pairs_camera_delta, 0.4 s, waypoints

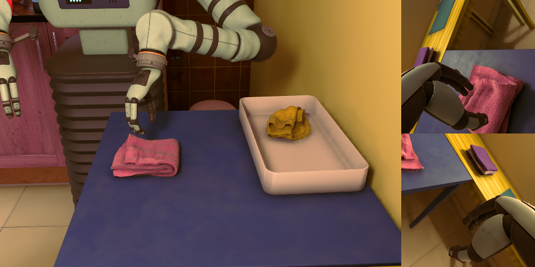R -383 -56 845, 1 88 47, 36 43 -82, 38, tips 12 14 105, 18 65 105, 3 65 105. L -119 -22 877, 16 88 45, 43 -47 77, 41, tips 13 -13 105, 18 -66 105, 4 -66 106. Base. Camera 1271, -1 -88 -48

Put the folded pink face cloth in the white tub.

R: grip=-1 thumb thumb_x=+0 thumb_y=+0 thumb_z=+0 index index_x=+0 index_y=+0 index_z=+1 middle middle_x=+0 middle_y=+0 middle_z=+0 | L: position x=+16 y=-5 z=+9 rotation rx=-11.0 ry=-25.2 rz=-1.1 thumb thumb_x=+0 thumb_y=+0 thumb_z=+0 index index_x=+0 index_y=+0 index_z=+0 middle middle_x=+0 middle_y=-1 middle_z=+0 | base forward=+0 left=+0 turn_left=+0.0
